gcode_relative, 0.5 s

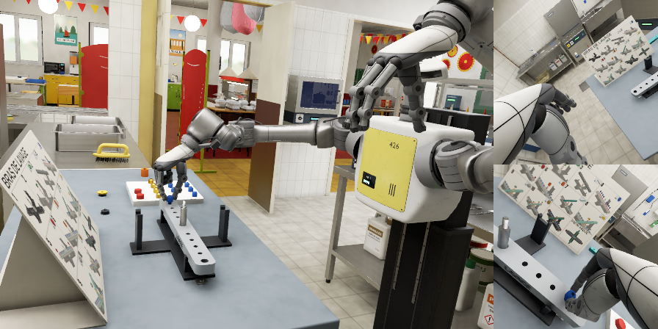R 734 -161 81, 0 0 -100, 99 11 0, 4, tips 16 35 134, 17 62 135, 7 49 68, -12 47 60. L 539 439 386, 0 0 -100, -100 0 0, 104, tips 9 10 133, 25 -112 135, 7 -113 135, -11 -113 131. Base. Camera 964 911 440, -39 -89 -23, -92 38 9

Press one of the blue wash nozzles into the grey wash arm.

T1 G91 G1 X0.5 Y0.1 Z1.0 A0.0 B0.0 C0.0 S0.0
